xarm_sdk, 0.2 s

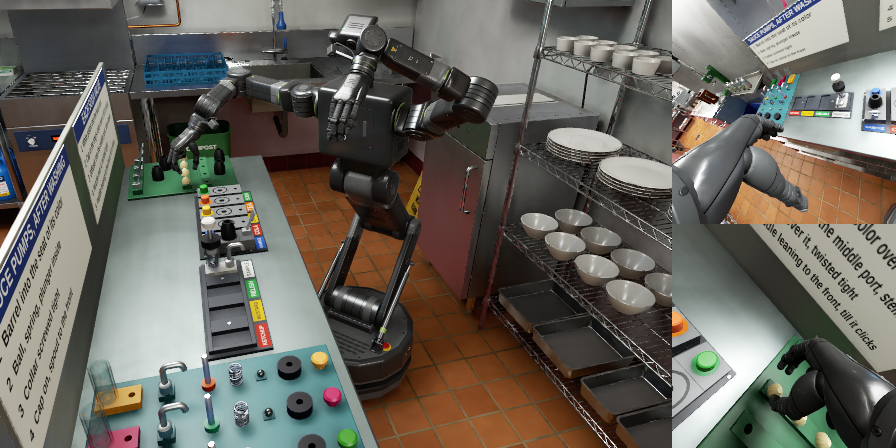R 374 -489 990, -1 0 -100, 88 -47 -1, 39, tips 15 20 125, 24 74 125, 6 74 125, -10 40 66, -21 40 59. L 436 164 1275, 0 0 -100, -100 0 0, 96, tips 15 12 123, 21 -106 124, 4 -106 125, -13 -107 122, -28 -104 102. Base. Camera 1510 761 1705, -75 -43 -50, -50 86 2
right.set_servo_cartesian([374.0, -489.4, 990.3, -179.3, 0.4, 62.1])
right.set_gripper_position(346)
right.move_thumb(15.1, 19.8, 124.6)
right.move_index(24.1, 73.6, 125.2)
right.move_middle(6.1, 74.1, 125.1)
right.move_ring(-9.7, 40.0, 65.8)
right.move_little(-21.2, 39.6, 59.3)
left.set_servo_cartesian([436.4, 164.3, 1275.2, 180.0, 0.0, -90.0])
left.set_gripper_position(850)
left.move_thumb(15.0, 12.0, 123.1)
left.move_index(21.1, -105.6, 124.2)
left.move_middle(4.0, -106.2, 125.3)
left.move_ring(-12.5, -106.9, 121.5)
left.move_little(-28.1, -104.4, 102.2)
base.move(0.0, 0.0, 0.0)

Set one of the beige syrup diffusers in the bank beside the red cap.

right.set_servo_cartesian([364.5, -507.2, 976.3, -179.9, -0.1, 68.6])
right.set_gripper_position(345)
right.move_thumb(15.1, 19.9, 124.5)
right.move_index(24.1, 73.7, 125.2)
right.move_middle(6.1, 74.2, 125.1)
right.move_ring(-9.8, 40.1, 65.2)
right.move_little(-20.9, 39.6, 59.3)
left.set_servo_cartesian([436.7, 164.4, 1274.9, 179.9, -0.1, -90.0])
